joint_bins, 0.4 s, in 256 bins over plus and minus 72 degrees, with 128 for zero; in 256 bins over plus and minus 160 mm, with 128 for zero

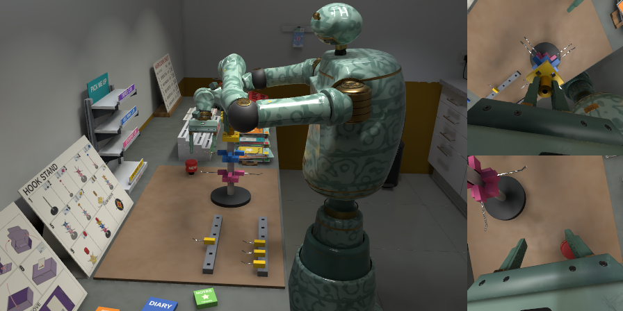R joints 81 35 -87 80 -103 76 -72, 540 -123 933, 0 43 -90, 100 1 0, 77. L joints 90 18 -73 105 137 -133 -98, 417 36 1085, 2 -1 -100, -79 -61 -1, 23. Torso joints 356. Base. Camera 327 1412 1549, 5 -92 -38, -100 -6 0

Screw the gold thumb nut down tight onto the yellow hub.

128 128 128 128 128 128 128 177 128 128 128 128 128 128 128 100 128 128 128 128
